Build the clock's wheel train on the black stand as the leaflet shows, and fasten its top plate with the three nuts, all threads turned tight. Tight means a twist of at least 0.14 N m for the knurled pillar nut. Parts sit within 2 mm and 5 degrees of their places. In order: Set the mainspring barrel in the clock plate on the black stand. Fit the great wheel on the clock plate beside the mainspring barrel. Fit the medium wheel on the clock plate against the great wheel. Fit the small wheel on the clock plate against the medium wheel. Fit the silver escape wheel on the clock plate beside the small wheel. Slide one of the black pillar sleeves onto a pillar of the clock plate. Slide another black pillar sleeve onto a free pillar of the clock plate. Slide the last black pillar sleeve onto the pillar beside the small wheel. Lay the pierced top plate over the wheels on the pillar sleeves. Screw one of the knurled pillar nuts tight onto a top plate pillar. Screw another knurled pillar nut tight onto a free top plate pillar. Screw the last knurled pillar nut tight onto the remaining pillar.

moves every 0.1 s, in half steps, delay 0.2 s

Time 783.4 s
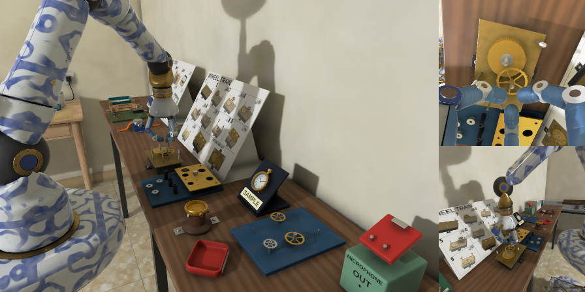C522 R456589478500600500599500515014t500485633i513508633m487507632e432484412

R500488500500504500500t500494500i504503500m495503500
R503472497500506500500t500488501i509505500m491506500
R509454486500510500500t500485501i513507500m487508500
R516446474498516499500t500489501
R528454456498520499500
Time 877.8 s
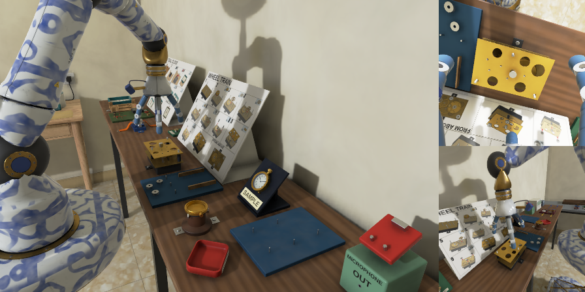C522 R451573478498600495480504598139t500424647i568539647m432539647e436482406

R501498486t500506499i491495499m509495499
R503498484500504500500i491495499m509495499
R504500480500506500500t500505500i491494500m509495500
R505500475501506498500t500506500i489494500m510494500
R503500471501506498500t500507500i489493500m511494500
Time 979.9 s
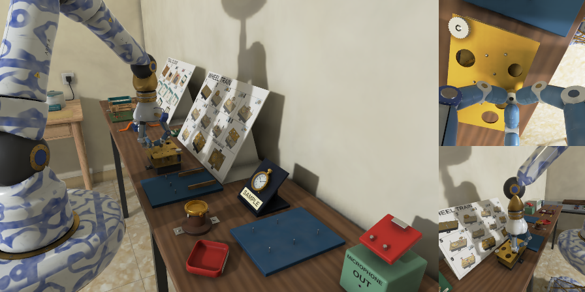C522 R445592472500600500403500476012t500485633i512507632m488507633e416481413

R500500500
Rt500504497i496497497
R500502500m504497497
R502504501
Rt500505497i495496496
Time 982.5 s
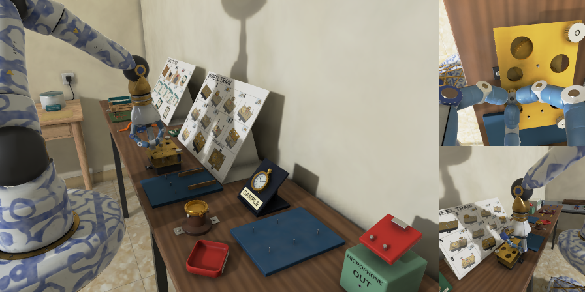C522 R445592472508599507593495463012t500486632i513507633m488507632e385491423

R499504502509618508500
R499504502509618508500
R499504502508618506500e463546526
R499504502508610506500
R499504502506568505500
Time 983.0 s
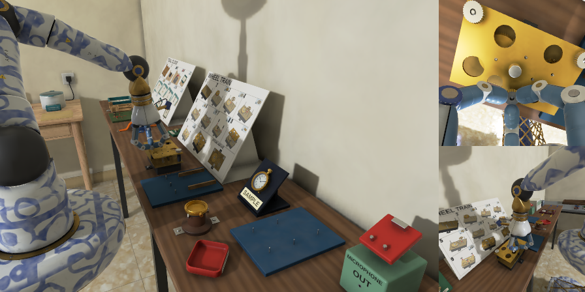C522 R445592472508599507509507401012t500486633i513507633m488507632e375501430

R499504502503524503500
hold
hold
Rt500503498i496498498m503498499
R499502502498496499500t500501500i499500500m501500500
R500496500498488499500t500499500i501500500m499500500
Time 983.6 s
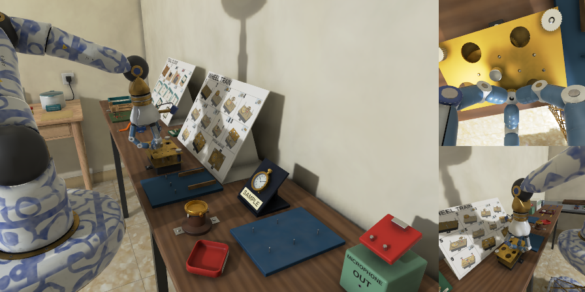C522 R445592472508599507468510406012t500486633i513506632m488507632e373504431

R500490500498474499500t500498500i502501500m498501500
R500490500495440496500t500497500i502501500m497502500e512480489
R502496501494406492500t500494500i505503500m495503500e520470482
R500500500492392491500i504503500
R501498498491390492500
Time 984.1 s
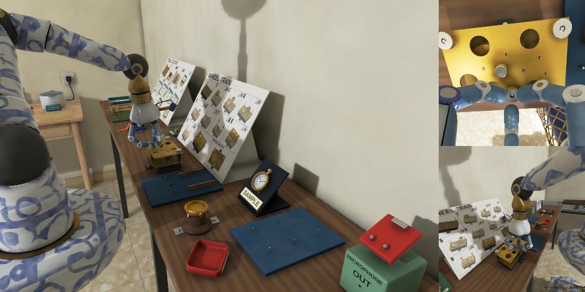C522 R445591472508599507502507400017t500483633i515507633m486508632e376499428

R500498500491388492500t500499499e533464478
R500500500491388492500m499501500
R500500500491390492500
R500498500492390491500
R500498500492388491500e535474477
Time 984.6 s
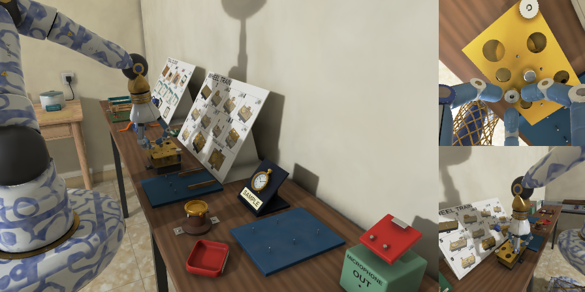C522 R445591472509599507588496452025t500479632i518510633m482510632e385489422

R500500500491388492500
R500500500491390492500
R500498500491390492500
R501498498491390492500e530486486
R500500500489390491500
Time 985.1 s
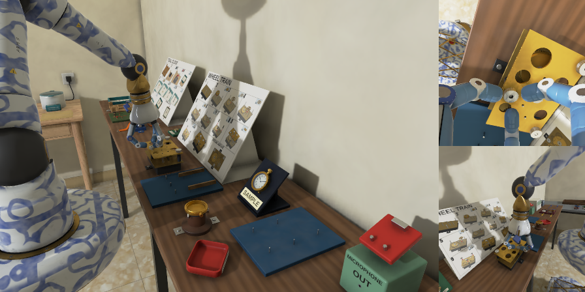C522 R445591472509599508584488553026t500479632i518510633m482510632e396483416

R500500500489390491500
R500500500491390492500
R500498500491390492500
R500498500490390490500e522494489
R500500500490390490500
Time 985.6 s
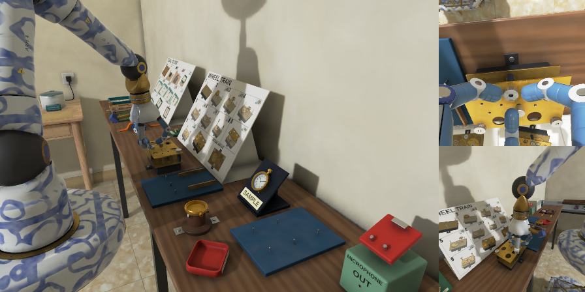C522 R445591472509599508495492600026t500479632i518510633m482510632e404480412

R500500500489390491500
R501500498489390491500
R500500500489390491500e516496493
R500500500489388491500
R500500500489394491500
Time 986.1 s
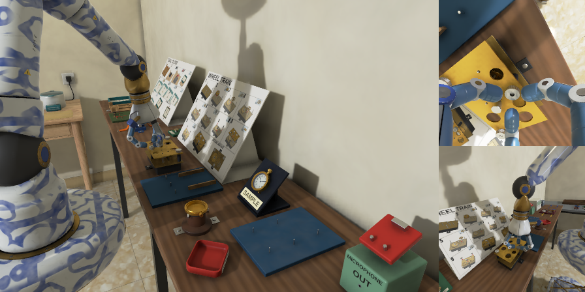C522 R445591472510599508407506536026t500479632i518510633m482510632e410479410

R501506498492424494500
R500512500497458497500
R499510502498482499500
hold
hold
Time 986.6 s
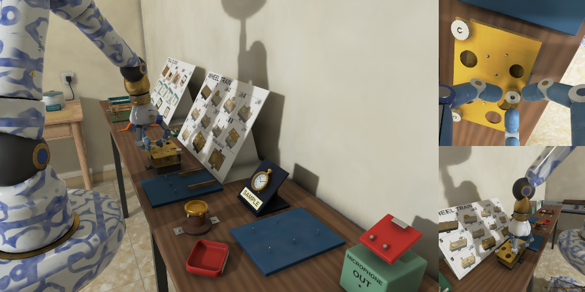C522 R445593472510599508404512476026t500479632i518510633m482510632e413479410

hold
Rt500503500i497499500m502499500
Rt500505500i496498500m504498500
Ri496498500
Rt500504500i496498500m504498500
Rt500503500i496498500m504498500
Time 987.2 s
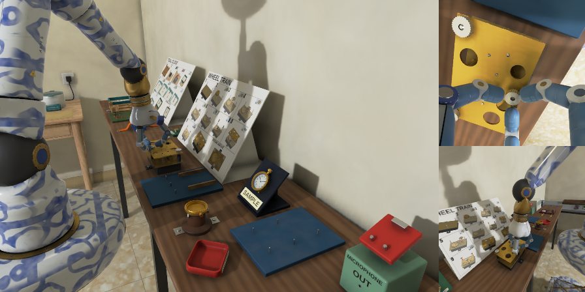C522 R445593472510599508404512476018t500484632i515509633m485509632e413479410

Rt500504500i500500499m504498500
Rt500501500i501500499m504498500
R500500500t500499500m502499500
Rt500501498i496497498m502498498
Rt500503498i493496497m504497497
R501500498502508501500t500502499i495498498m502498498
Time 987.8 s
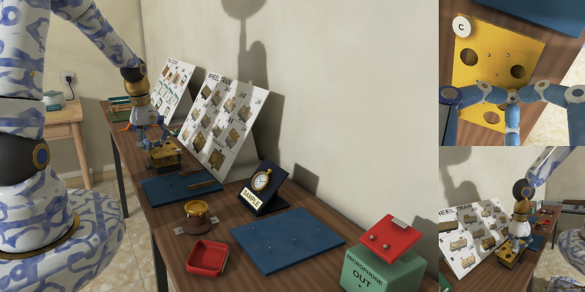C522 R445593472510599508404512476014t500485632i515508632m488507633e413479410

R501500498505548504500m503499498
R501502498509592508500t500503498i495498497m504498497e478502508
R501502498511612509500i494497497
R498502499511616509500t500504498m505497497
R498502499512616510500i493496497m506496496
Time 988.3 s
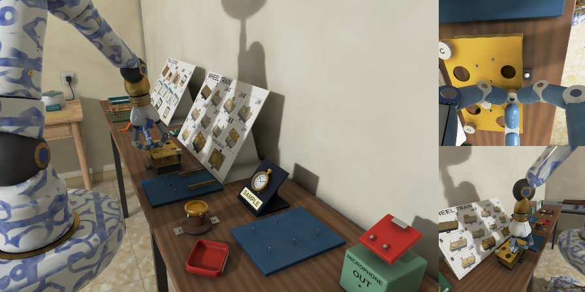C522 R445593472510599509410505543013t500486632i513507632m488507632e410479411

R498502499512614510500t500505497i493496496m507496495e473506511
R500502500511614509500
R500502500510616510500
R499502502512616510500t500505498
R499502502512616510500e466512513
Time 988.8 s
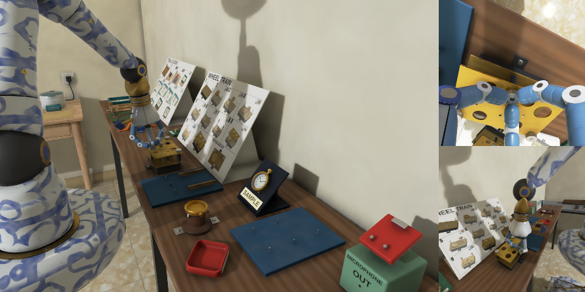C522 R445592472510599508486493599013t500486631i513508633m488507633e403480414

R499502502511616509500
R499502502511616509500
R499502502512614510500e462516518
R499502502512614510500
R499502502511616509500t500504498i492495494
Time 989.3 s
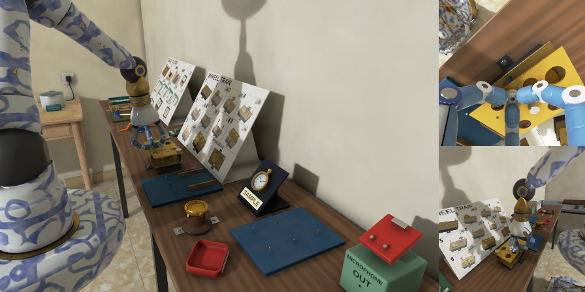C522 R445592472509599509582487556013t500486632i513508633m488507633e394484418

R499502502511616509500
R500502503511616509500e457530524
R500502500511616509500
R500502500511614509500e457536524
R500502500511614509500
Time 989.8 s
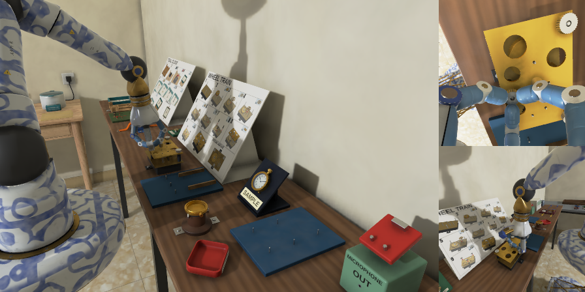C522 R445592472510599508587496452013t500486632i513507633m488507632e383491423

R500502500511616509500
R500502500511616509500i492496494m506495497
R500502500511614509500e465546523
R502502501511606509500
R502502501506568505500
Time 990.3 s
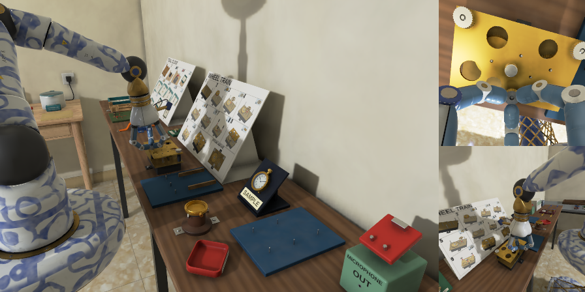C522 R445592472510599509498509400013t500485633i513506632m488506632e373502429

hold
Rt500506496i492497495m506497497
hold
Rt500504497i494498496m504497497
Rt500501499i498499499m502499499
R500500500500496500500t500499500i501500500m499500500
R500494500498488499500t500498500i501501500m499501500
R502488501497472497500t500497500i502501500m498501500
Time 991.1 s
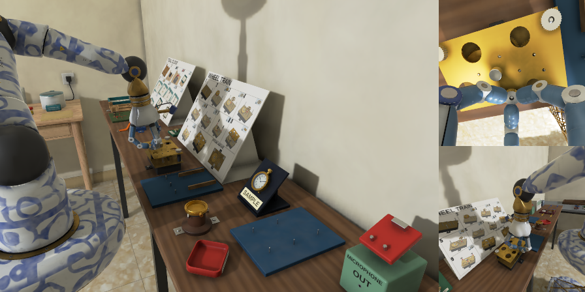C522 R445592472510599509468511406013t500485633i513507632m488506632e371505431

R500490500495438493500t500496500i503502500m497502500
R501496498492406491500t500495500i504503501m495503501e521466481
R501498498489392491500
R500500500489390491500i502502500
R500500500490390490500e532464477
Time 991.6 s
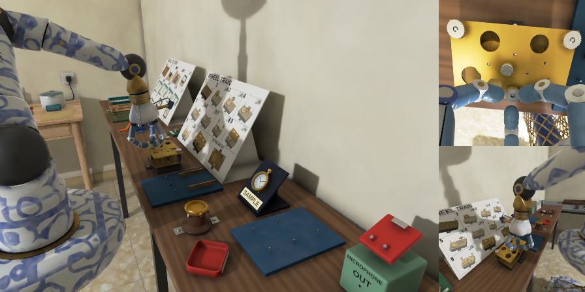C522 R445591472510599509523506403022t500480633i517509633m484509632e376497427

R500498500490390490500m499501500
R500498500489388491500
R500498500489390491500
R500500500489390488500e533474478
R500500500489390488500
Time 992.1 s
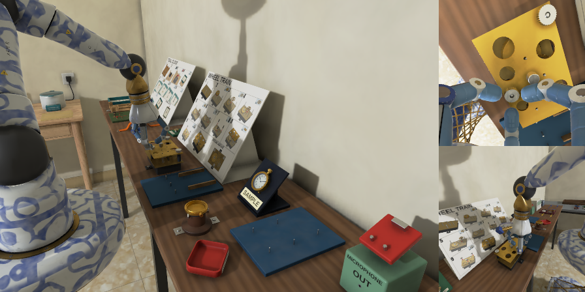C522 R445591472510599509596493472026t500478633i518510632m482510633e386487420

R500498500489390491500
R500498500489390491500e535482482
R501500498489390488500
R500500500488390490500
R500498500488390490500
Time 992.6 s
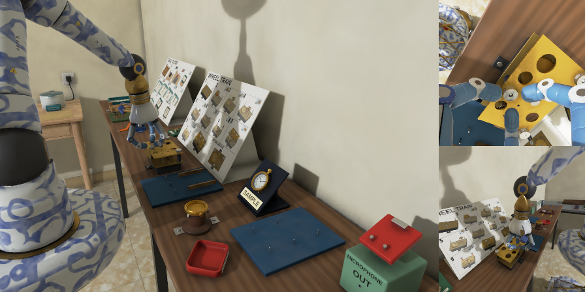C522 R445591472511599510571486569026t500478633i518510632m482510633e396482415

R500498500488390490500e526490488
R500500500488390490500
R500500500488390490500
R500500500488390490500
R500498500489390488500
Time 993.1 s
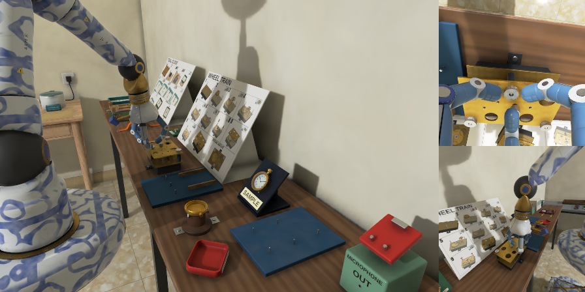C522 R445591472511599509464495593026t500478633i518510632m482510633e404479411

R500500500489390488500e516496493
R500500500488390490500
R500500500488392490500
R501500498488396490500
R500506500491424492500
